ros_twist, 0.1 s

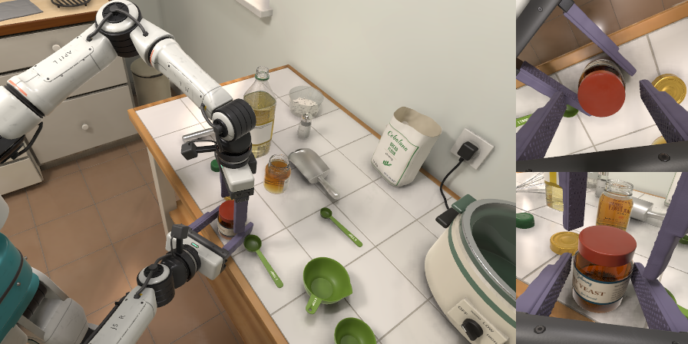R 470 357 31, 34 89 -30, 93 -35 1, 77. L 468 351 80, 1 0 -100, -51 86 0, 95. Camera 577 -125 721, -8 69 -72, 98 20 7

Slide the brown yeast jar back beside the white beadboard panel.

right_twist: {linear: {x: -0.029, y: -0.068, z: 0.029}, angular: {x: 0.00, y: 0.00, z: 0.00}}
right_gripper: {position: 0.077}
left_twist: {linear: {x: -0.010, y: -0.001, z: 0.005}, angular: {x: -0.09, y: 0.16, z: 0.48}}
left_gripper: {position: 0.095}
